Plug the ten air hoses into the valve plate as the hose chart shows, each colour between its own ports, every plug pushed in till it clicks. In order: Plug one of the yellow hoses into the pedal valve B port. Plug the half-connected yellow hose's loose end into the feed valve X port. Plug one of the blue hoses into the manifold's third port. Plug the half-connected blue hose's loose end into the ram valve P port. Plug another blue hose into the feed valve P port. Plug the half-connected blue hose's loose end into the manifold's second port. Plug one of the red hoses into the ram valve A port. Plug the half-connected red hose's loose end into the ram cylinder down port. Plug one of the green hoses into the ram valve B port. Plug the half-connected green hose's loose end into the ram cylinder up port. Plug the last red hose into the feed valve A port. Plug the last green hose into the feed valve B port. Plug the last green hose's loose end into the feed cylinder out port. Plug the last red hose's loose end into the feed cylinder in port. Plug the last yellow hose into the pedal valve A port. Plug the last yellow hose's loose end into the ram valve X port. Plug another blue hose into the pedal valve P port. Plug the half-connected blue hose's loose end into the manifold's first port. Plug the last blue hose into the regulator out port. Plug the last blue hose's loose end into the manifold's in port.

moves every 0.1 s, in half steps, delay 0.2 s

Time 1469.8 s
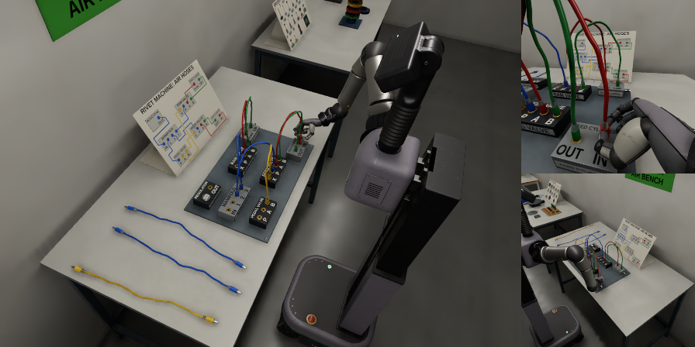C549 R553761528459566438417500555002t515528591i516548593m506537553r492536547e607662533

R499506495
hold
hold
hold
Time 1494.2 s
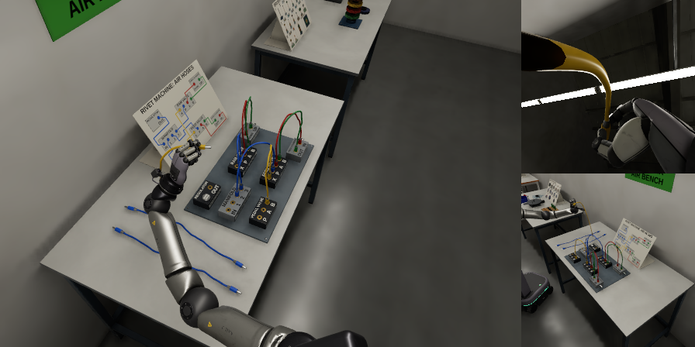C549 R474673425572490568502401483002t518528590i515548592m505538552r491537547e476713331

R559590514494494550500t499523483i505478481
R556588507492494553500t501525481i506476479
R555586502492492553500
R547576499493494547500i506476478
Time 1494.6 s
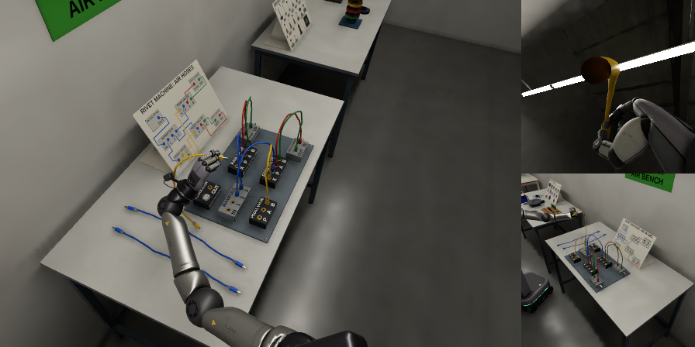C549 R483687428570508571525404486002t517528590i515548592m505538552r491537547e477716331

R532550498498496531500
hold
R505504499500500504500t500522483i505478481
R502498497499500502500t499519487i504481485m500500499r500500499
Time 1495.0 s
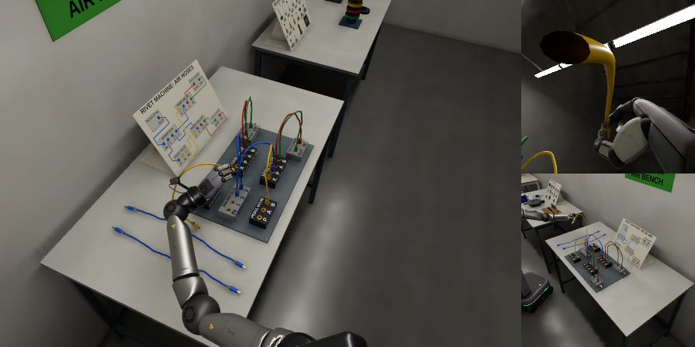C549 R488698428565524572545411489002t517528591i515548592m505538552r491537547e476717328

Rt498515491i503484489
Rt498512493i502487492
Ri502487491
R501498498
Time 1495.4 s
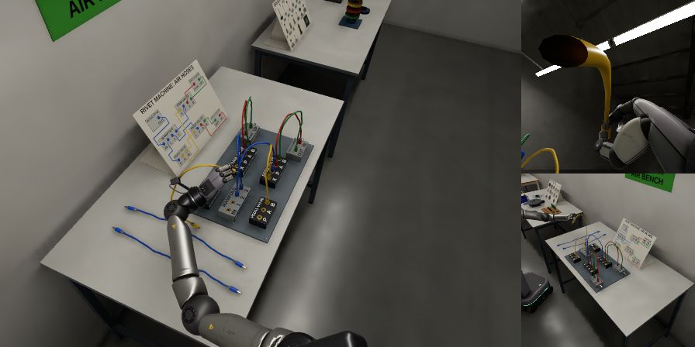C549 R488698428564525572546412490003t513528590i516548593m505538551r491537546e475717327

hold
hold
R511514497498498511500t504511495m500500501r500500501
R527542497497494529500
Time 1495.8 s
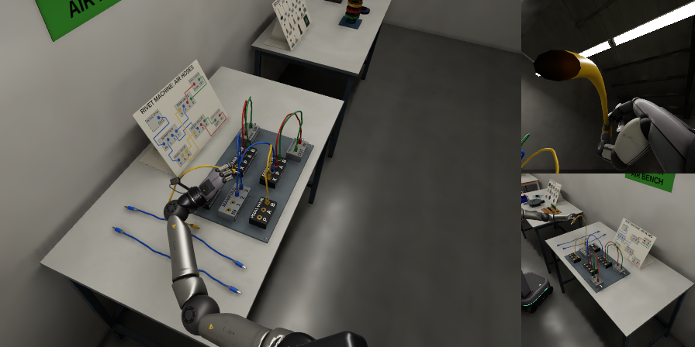C549 R488698428564525572546412490002t511528589i517548592m505538551r491537546e475716327

R539566497497490545500
R546578497497488554500
R544580496496488558500t504515493i502485490
R542580495496486558500t505517490i503483487e484498468
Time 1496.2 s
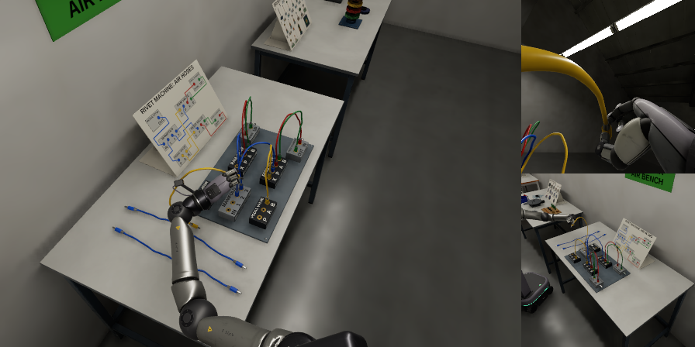C549 R493708428555538575563422493003t512528590i517548592m505538552r491537547e474717324

R540578495498484559500t505520488i503481485
R538578494499484557500t505522486i505479483
R537578496501482558500t505525483i506477480
R537582496502482557500t505526482i506477479
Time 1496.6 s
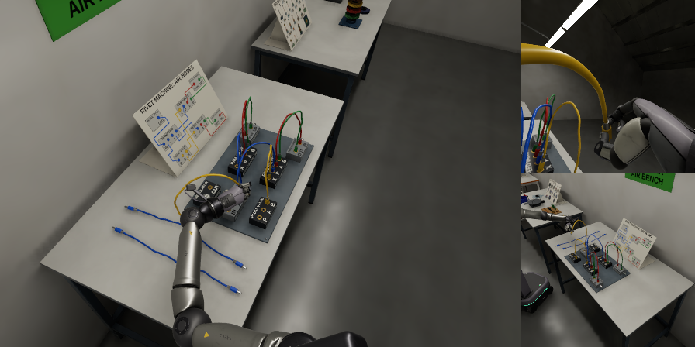C549 R499722428532554578585447501003t513527590i516548592m505538552r491537547e471716318

R535586500503482555500
R537588503504482553500
R538588506507484548500
R539584509506486541500
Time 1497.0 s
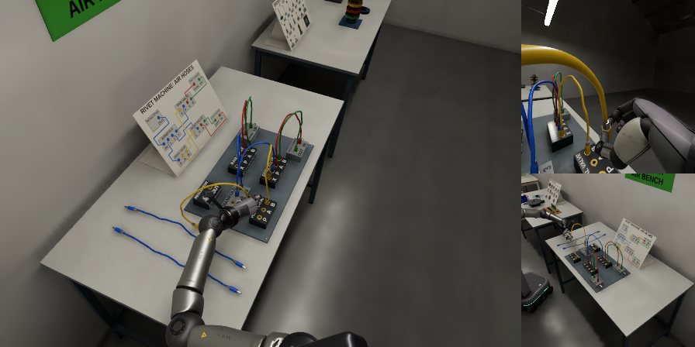C549 R505738429502559581597481512003t513528590i515548592m505538552r491537547e468712316

R533576510504490533500
R529564510505492524500
R518544508503496515500
R510524503
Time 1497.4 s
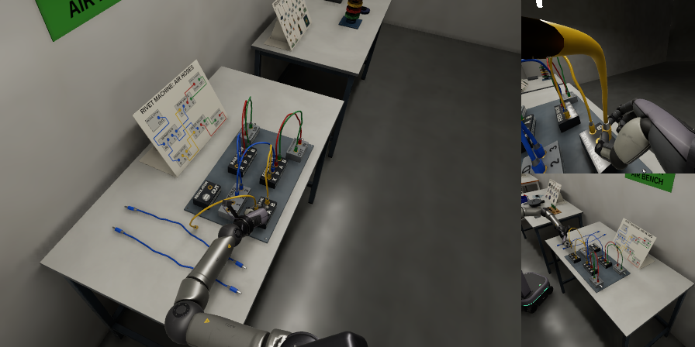C549 R509750431488556582599497517003t513528590i515548592m505538552r491537547e469706322

Rt505522485i505479483
Rt504518489i504482487m500500499r500500499
Rt504514492i503486490
Rt503512493i502488491
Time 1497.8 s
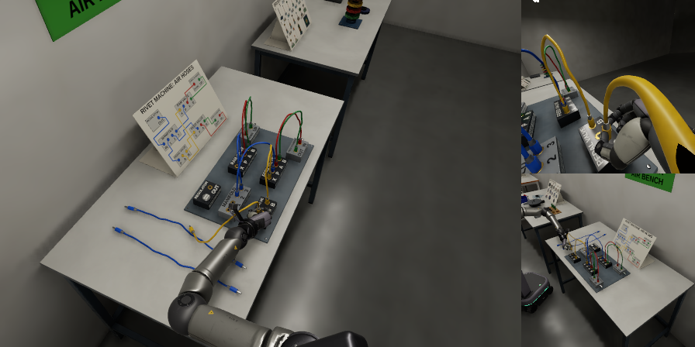C549 R510753431485555583598500517003t514527590i515548592m505538552r491537547e470706324

hold
hold
hold
hold
